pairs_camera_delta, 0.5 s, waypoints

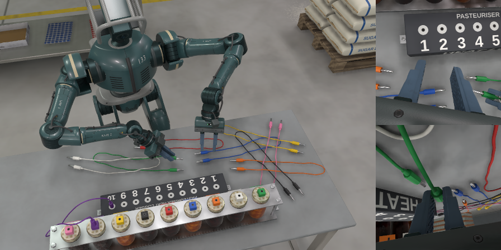R -71 134 1433, 69 56 46, 17 -74 65, 14. L 79 89 1313, -4 94 35, -100 -6 6, 36. Base. Camera 2050, -1 -65 -76

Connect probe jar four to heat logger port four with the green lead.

R: position x=-68 y=-3 z=-51 rotation rx=+3.1 ry=+17.5 rz=+29.4 grip=-14 | L: position x=-1 y=+0 z=+0 | base forward=+0 left=+0 turn_left=+0.0
